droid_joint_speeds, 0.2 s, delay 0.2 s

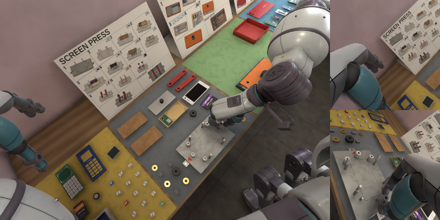R joints 127 1 -90 126 56 -77 70, 403 302 58, 1 -2 -100, 53 85 -1, 6, tips 21 40 152, 24 77 154, 9 55 79. L joints 41 76 52 91 78 -109 -10, 490 772 325, 0 0 -100, -100 0 0, 119, tips 21 14 152, 30 -130 154, 6 -130 154. Torso joints 275. Camera 238 543 648, 47 -12 -88, -43 -90 -10

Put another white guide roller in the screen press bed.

[-0.04, 0.46, -0.02, 0.06, 0.44, 0.53, -1.14, 0.90, 0.000, -0.010, 0.004, -0.002, 0.006, 0.006, 0.000, 0.003, 0.035, 0.00, -0.01, 0.01, -0.03, -0.01, 0.00, -0.03, 0.00, 0.000, 0.000, 0.000, 0.000, 0.000, 0.000, 0.000, 0.000, 0.000, -0.003]
